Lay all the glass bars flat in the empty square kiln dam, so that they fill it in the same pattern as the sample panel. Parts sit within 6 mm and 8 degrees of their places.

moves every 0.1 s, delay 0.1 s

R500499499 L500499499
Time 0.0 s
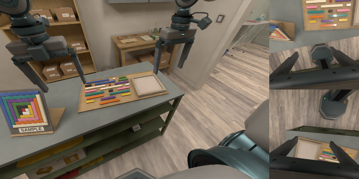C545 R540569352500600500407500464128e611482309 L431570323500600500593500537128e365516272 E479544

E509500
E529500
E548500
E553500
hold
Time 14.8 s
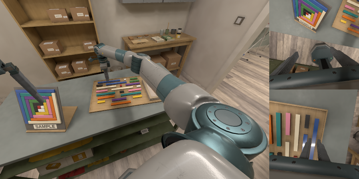C545 R440639421500600500480500598023e509570370 L407569292500600500577500564128e358516224 E460544

R502499499
hold
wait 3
R500504497
R500510497
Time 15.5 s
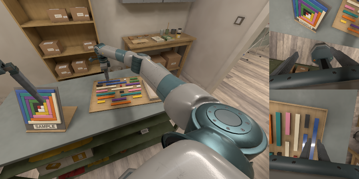C545 R441639422500600500480500598023e509571370 L407569292500600500577500564128e358516224 E460544

R500514497
R501514498
R501510498
hold
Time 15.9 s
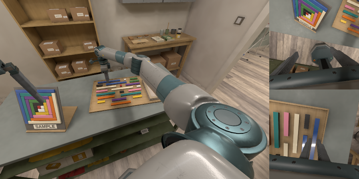C545 R440643421500600500480500598023e509572369 L407569292500600500577500564128e358516224 E460544

hold
R501499499500500501477
hold
hold
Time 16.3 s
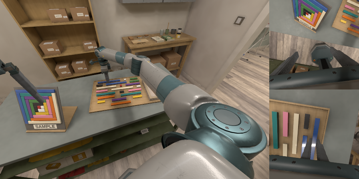C545 R440644421500600500480500598017e509573369 L407569292500600500577500564128e358516224 E460544

hold
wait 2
R501484498
R503471498
R517461499500499500500
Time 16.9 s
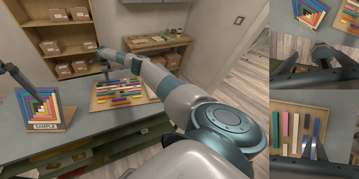C545 R441642421499600500480500598017e510572370 L407570292500600500577500564128e358516224 E460544

R535462498500499499500
R556473499500500498500
R570484499500500498500
R578494499
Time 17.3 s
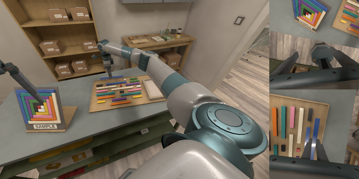C545 R453632421501600501480499598017e525569374 L407569292500600500577500564128e358516224 E460544

R581498499500500498500
R582499499
R582499498499500497500
R582499498
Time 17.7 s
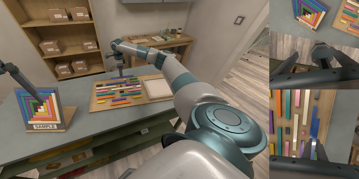C545 R477632422502600502480499598017e549569376 L407569292500600500577500564128e358516224 E460544

R582499499499500497500
R582499499500500498500
R582499499500500498500
R581498499500500498500
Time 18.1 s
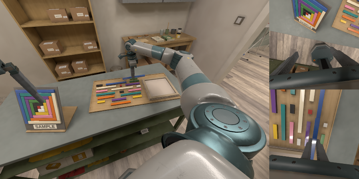C545 R499632422504600501479500598017e565569374 L406569292500600500577500564128e358516224 E460544

R581498499500500498500
R581498499500500498500
R580498499500500498500
R575498499500500498500
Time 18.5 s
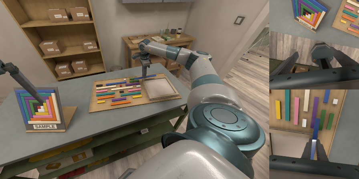C545 R524632423506600502479500598017e584567368 L406569292500600500577500564128e357516224 E460544

R567499498500500498500
R549503498500500499500
R530507499500500500500
R514507499
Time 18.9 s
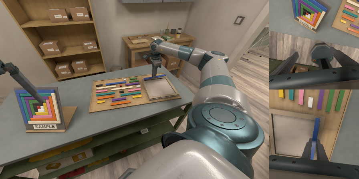C545 R543633423507600501479500598017e598564362 L406569292500600500577500564128e357516224 E460544

hold
hold
hold
hold
R499501499500501501500
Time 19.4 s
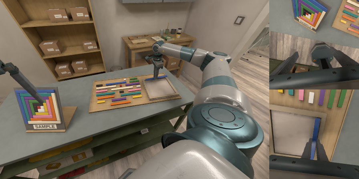C545 R545635423507600501479500598017e600564360 L406569292500600500577500564128e357516224 E460544

R499504501
R498508501500501502500
R498511500
R497510499
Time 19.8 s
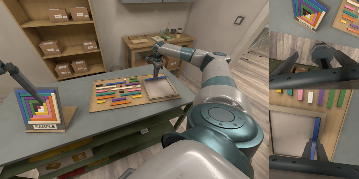C545 R545637423505600501480500598017e600565360 L406569292500600500577500564128e357516224 E460544

R497506498500500501500
R497503499500500502500
R498501500500500503500
R499501501500500504500
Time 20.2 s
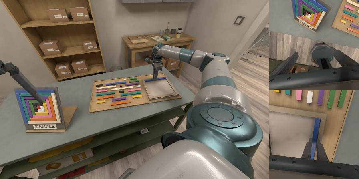C545 R544639423504600501480500598017e600566361 L406569292500600500577500564128e357516224 E460544

R500501501500500504500
hold
R500500500500500502500
hold
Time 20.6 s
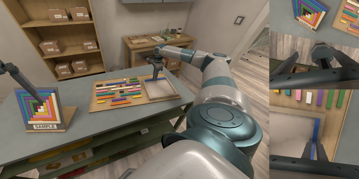C545 R544640424500600501480499598017e601566360 L406569292500600500577500564128e357516224 E460544

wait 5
R499499499
hold
hold
R499499499500500500510
R499499499500500500506
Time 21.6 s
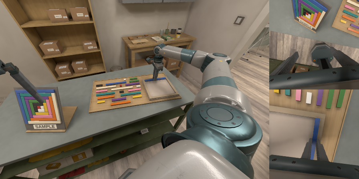C545 R544640424500600501480499598017e601566360 L406569292500600500577500564128e357516224 E460544

hold
hold
hold
hold
R493487498
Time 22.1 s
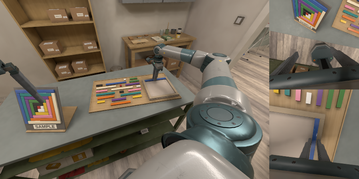C545 R544640424500600500480499598023e600566360 L406569292500600500577500564128e357516224 E460544

R484477497
R466474495
R449480494
R435488492
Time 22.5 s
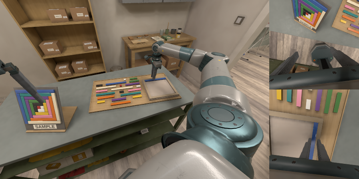C545 R538635424500600500480499598023e599565361 L406569292500600500577500564128e357516224 E460544

R426494492e450506524
R423496491
R421498491
R421497491
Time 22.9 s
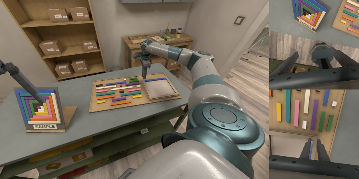C545 R517633422500600500480500598023e586567367 L406569292500600500577500564128e357516224 E460544

R420498490
R420498491
R420498491500499500500
R421499491
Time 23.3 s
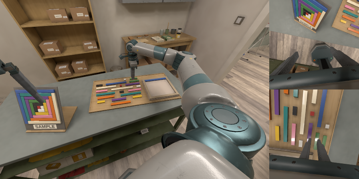C545 R493633419500600500480500598023e568569373 L406569292500600500577500564128e358516224 E460544

R421499491
R426505491
R435512491
R453518493
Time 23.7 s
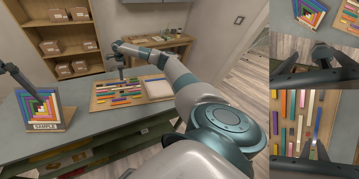C545 R467634416500600499479501598023e542571376 L407569292500600500577500564128e358516224 E460544

R471519495
R486515498
hold
R499503499
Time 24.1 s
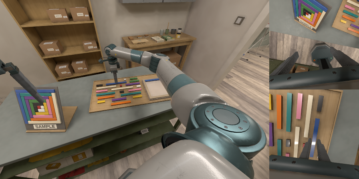C545 R460639415500600500479500598023e535573375 L407569292500600500577500564128e358516224 E460544

hold
hold
hold
R500502499
R501506498
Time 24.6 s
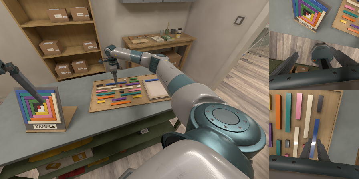C545 R459640416500600500479500598023e535574375 L407569292500600500577500564128e358516224 E460544

R501510498
R501511498
R500508499
hold
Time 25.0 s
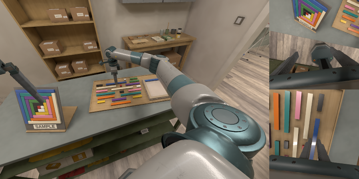C545 R460643415500600500479500598023e535575375 L407569292500600500577500564128e358516224 E460544

R500501499
R500499498500500500477
hold
R500499499
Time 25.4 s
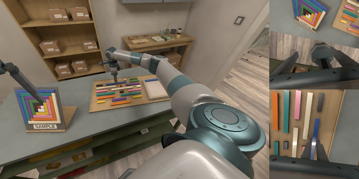C545 R459644415500600500479500598017e535575375 L407569292500600500577500564128e358516224 E460544

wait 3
R501484499
R502471498500502500500
R511461496500509500500
R522463492499517500500
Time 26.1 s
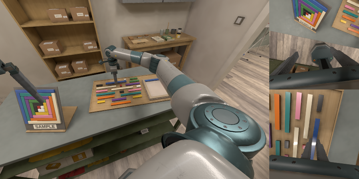C545 R460638415500600500481500598017e536573375 L407569292500600500577500564128e358516224 E460544

R534473489499523500500
R542485487498526499500
R547493485498527499500
R548497485498528499500
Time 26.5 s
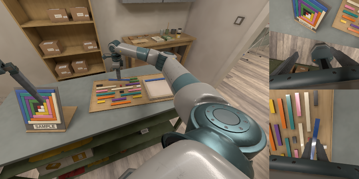C545 R471632412500600499506501600017e548571376 L407569292500600500577500564128e358516224 E460544

R549499485498528499500
R549499484498528499500
R549499484498528499500
R549499484498528498500
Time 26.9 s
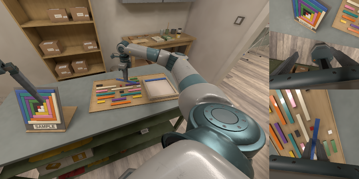C545 R486632408500600497535502593017e563571374 L406569292500600500577500564128e358516224 E460544

R550498485498528498500
R550499484498528498500
R549498484498528498500
R549498484498528498500
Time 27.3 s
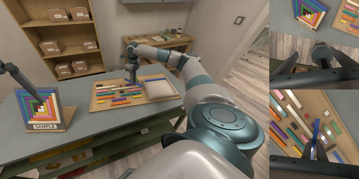C545 R501632404501600496561503579017e577571370 L406569292500600500577500564128e358516224 E460544

R549498484498528498500
R549498484498528498500
R549499485498528498500
R548499485498528498500
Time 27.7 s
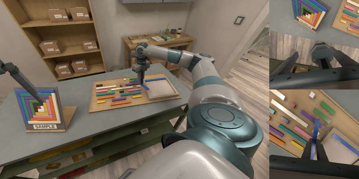C545 R514632400501600494580503560017e587569367 L406569292500600500577500564128e357516224 E460544

R545498486498528497500
R541499487499527497500
R529503490500525498500
R518507493502521498500
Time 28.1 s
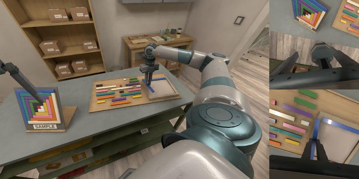C545 R527632397501600492594502535017e599566361 L406569292500600500577500564128e357516224 E460544

R508508496502514499500
hold
hold
R500499498
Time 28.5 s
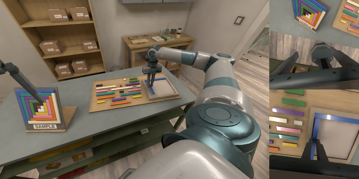C545 R530635396501600493598500520017e604566358 L406569292500600500577500564128e357516224 E460544

hold
hold
R499501498 L500499498
R498503498
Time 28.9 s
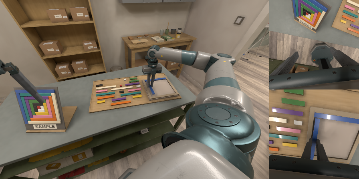C545 R530634396501600494598500520017e604566358 L406569292500600500577500564128e357516224 E460544

R498508499501499500500
R499511499
R499510501502500501500
R499506501502500501500
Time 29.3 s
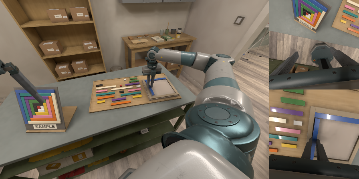C545 R530637396501600494598500520017e604566358 L406569292500600500577500564128e357516224 E460544

R498503501502500501500
R498501500503500501500
R498502499504500501500
R498502498505500501500
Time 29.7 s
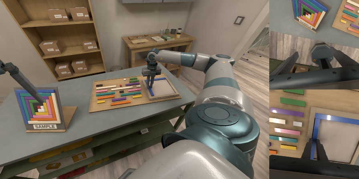C545 R529639396500600496598500520017e604567358 L406569292500600500577500564128e357516224 E460544

R498501498
hold
hold
hold
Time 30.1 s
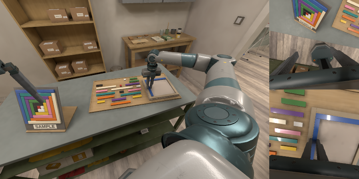C545 R529640396500600500598500520017e605566357 L406569292500600500577500564128e357516224 E460544

R500499498500500500510
R500499498500500500506
hold
hold
hold
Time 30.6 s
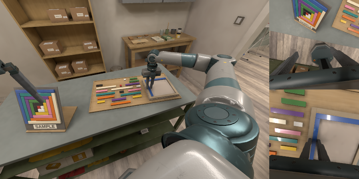C545 R529640396500600500598501520023e605566357 L406569292500600500577500564128e357516224 E460544

hold
R497487499501494500500
R493477499501488500500e494493505
R484474500501481500500e487497509
R477480500500477499500e481499513
R470488500500475499500e474507516
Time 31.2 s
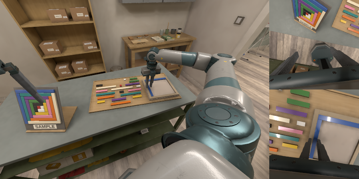C545 R527635396499600501596500529023e604565358 L406569292500600500577500564128e357516224 E460544

R467494501500474499500e471508517
R465496501500474500500
R465498501500474500500
R464498501500474500500
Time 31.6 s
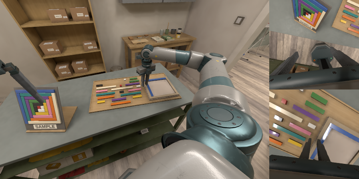C545 R517633397500600500583500556023e594568364 L406570292500600500577500564128e357516224 E460544

R463499501500474500500
R463498501500474500500
R464499501500474500500
R464499501501474500500
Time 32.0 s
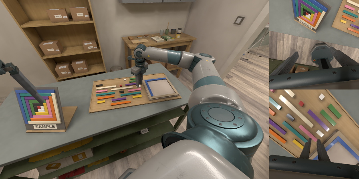C545 R507633397500600500567500575023e587569367 L406570292500600500577500564128e357516224 E460544

R464499501501474500500
R464498500501474500500
R464498501500474500500
R464498501500474500500
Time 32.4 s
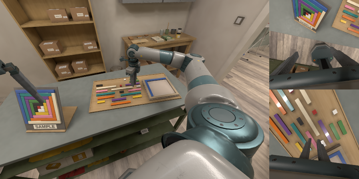C545 R496633398500600500544500590023e577571371 L406570292500600500577500564128e357516224 E460544

R464499501500474500500
R464499501501474501500
R464500500501474501500
R466505501501474501500
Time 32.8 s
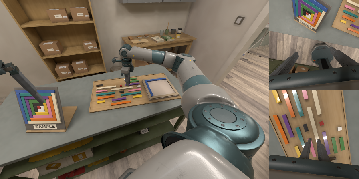C545 R485633398500600500518500598023e567572373 L406570292500600500577500564128e358516224 E460544

R470512500500475500500
R478518500500478500500
R487520500500481500500
R494515499501487500500
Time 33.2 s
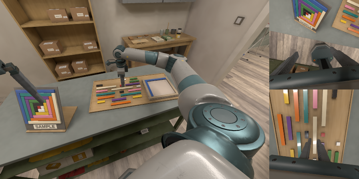C545 R476636399500600500491500600023e558574374 L406570292500600500577500564128e358516224 E460544

R498508499
hold
hold
hold
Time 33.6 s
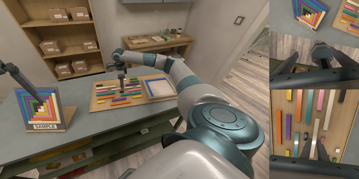C545 R474640399500600501480499598023e556575374 L406570292500600500577500564128e358516224 E460544

R500503499
R500507499
R500511499
R500512499
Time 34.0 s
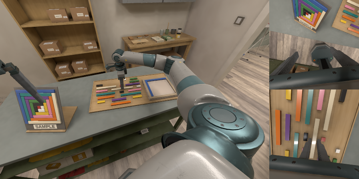C545 R474641399500600501480499598023e556576374 L406570292500600500577500564128e358516224 E460544

R500509499
hold
hold
R500499499500500500477
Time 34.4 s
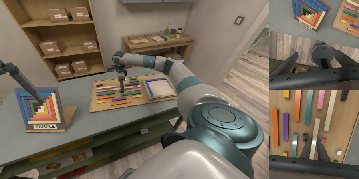C545 R474644399500600501480499598023e556577374 L406570292500600500577500564128e358516224 E460544

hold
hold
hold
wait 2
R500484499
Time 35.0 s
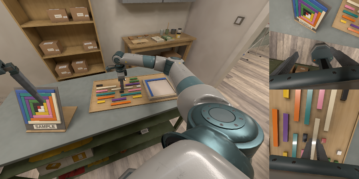C545 R474644399500600500480500598017e556577374 L406570292500600500577500564128e358516224 E460544

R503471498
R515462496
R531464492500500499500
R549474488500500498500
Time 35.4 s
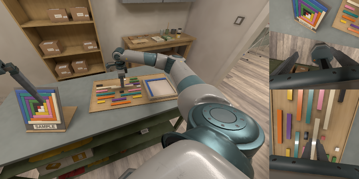C545 R476637399500600501480499598017e557575374 L406570292500600500577500564128e358516224 E460544

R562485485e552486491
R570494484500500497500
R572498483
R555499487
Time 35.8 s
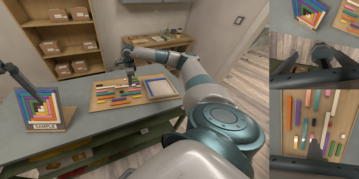C545 R494632395502600502480499598000e572570372 L406569292500600500577500564128e358516224 E460544

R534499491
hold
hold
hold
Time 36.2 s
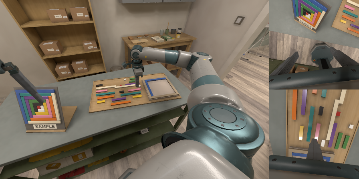C545 R505632393502600501480499598000e585568368 L406569292500600500577500564128e357516224 E460544

hold
R500499499500500500523
R495499501
R487500504
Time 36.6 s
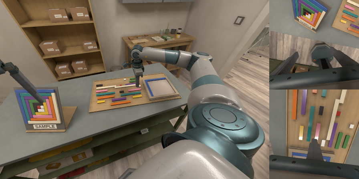C545 R505632393503600501480500598013e585568368 L406569292500600500577500564128e358516224 E460544

R474500510
R461500515500500501500
R450500520
R445501523
